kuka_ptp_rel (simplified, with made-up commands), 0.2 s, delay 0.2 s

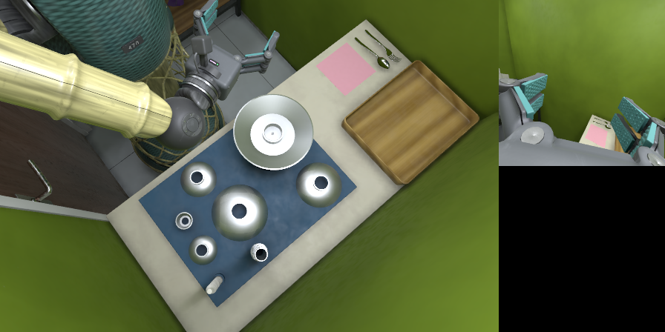R joints 154 12 31 124 73 -68 51, 472 159 623, -40 91 -8, 91 38 -16, 112. Torso joints 752. Camera 780 -78 1116, -18 15 -97, 63 78 0

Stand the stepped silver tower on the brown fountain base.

PTP_REL {A1 0.40, A2 -0.21, A3 -1.03, A4 0.60, A5 0.83, A6 2.22, A7 -0.89}
GRIP(74.1)
